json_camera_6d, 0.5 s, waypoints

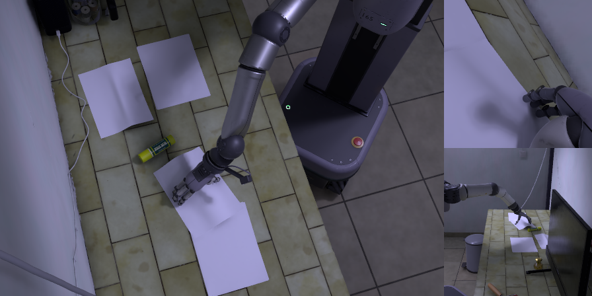R -64 117 1580, -6 38 92, -84 48 -25, 81, tips 12 -22 97, 18 98 99, 3 103 99, -11 97 98. Camera 2273, 5 -38 -93
{"arm": {"position": [-0.064, 0.117, 1.580], "rotation": [0.537, 0.791, -0.294, -0.842, 0.477, -0.253], "gripper": 0.081, "thumb": [0.012, -0.022, 0.097], "index": [0.018, 0.098, 0.099], "middle": [0.003, 0.103, 0.099], "ring": [-0.011, 0.097, 0.098]}}

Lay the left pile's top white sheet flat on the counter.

{"arm": {"position": [-0.063, 0.114, 1.578], "rotation": [0.537, 0.790, -0.294, -0.841, 0.478, -0.253], "gripper": 0.079, "thumb": [0.012, -0.009, 0.104], "index": [0.018, 0.078, 0.105], "middle": [0.004, 0.087, 0.104], "ring": [-0.011, 0.074, 0.102]}}
